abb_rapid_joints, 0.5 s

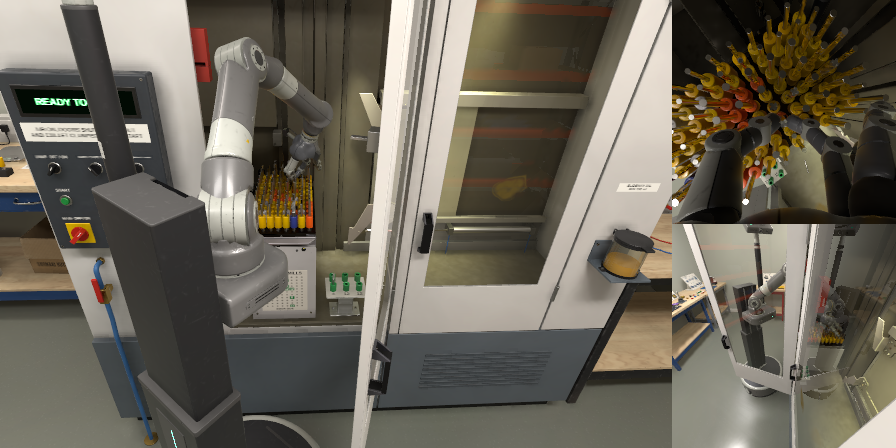R joints -43 43 -31 88 37 65 -34, 635 343 1111, 3 41 -91, 100 6 6, 6, tips 0 -17 175, 30 114 166, 0 13 178, -30 114 166. Torso joints 910. Base. Camera -384 -620 1717, 69 52 -51, 61 -79 3
MoveAbsJ [-43.0,43.1,-30.6,88.1,36.8,65.1,-34.0], vmax, fine, tool0;
g_MoveTo 6.1;
Set_thumb [0.0,-16.5,175.3];
Set_index [30.3,114.4,165.6];
Set_middle [0.0,12.9,177.8];
Set_ring [-30.3,114.4,165.6];
Set_torso [910.3];
Set_base [0.0,0.0,0.0];

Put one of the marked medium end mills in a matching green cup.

MoveAbsJ [-43.9,38.6,-32.1,85.9,30.4,70.4,-31.1], vmax, fine, tool0;
g_MoveTo 0.0;
Set_thumb [0.0,-4.4,169.9];
Set_index [30.3,109.1,169.8];
Set_middle [0.0,-6.5,168.3];
Set_ring [-30.3,109.1,169.8];
Set_base [0.1,0.0,0.0];
